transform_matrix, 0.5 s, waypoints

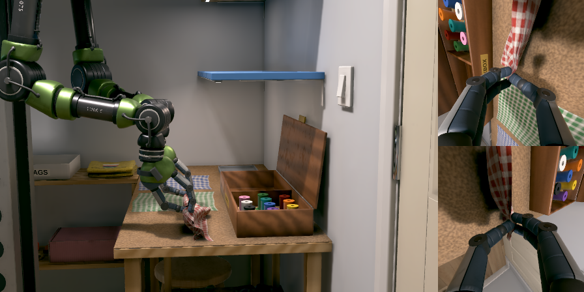R 399 -272 72, 59 1 -81, 81 1 59, 0, tips 0 -2 145, 12 8 147, -12 10 147. L 400 -80 71, 59 0 -81, -81 -1 -59, 0, tips 0 6 145, 12 -7 147, -12 -6 147. Base. Camera 383 -1587 410, 7 99 -14, 100 -8 -1
right matrix: -0.010 0.810 0.586 0.399 1.000 0.007 0.007 -0.272 0.002 0.586 -0.810 0.072; gripper: 0.000; thumb: 0.000 -0.002 0.145; index: 0.012 0.008 0.147; middle: -0.012 0.010 0.147
left matrix: 0.007 -0.810 0.586 0.400 -1.000 -0.007 0.004 -0.080 0.001 -0.586 -0.810 0.071; gripper: 0.000; thumb: 0.000 0.006 0.145; index: 0.012 -0.007 0.147; middle: -0.012 -0.006 0.147
base: 0.000 0.000 0.000

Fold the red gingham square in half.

right matrix: -0.010 0.848 0.529 0.364 1.000 0.009 0.005 -0.273 -0.001 0.529 -0.849 0.039; thumb: 0.000 0.023 0.129; index: 0.012 -0.012 0.136; middle: -0.012 -0.011 0.136
left matrix: 0.007 -0.848 0.530 0.364 -1.000 -0.003 0.009 -0.077 -0.005 -0.530 -0.848 0.039; thumb: 0.000 -0.021 0.128; index: 0.012 0.016 0.135; middle: -0.012 0.015 0.135
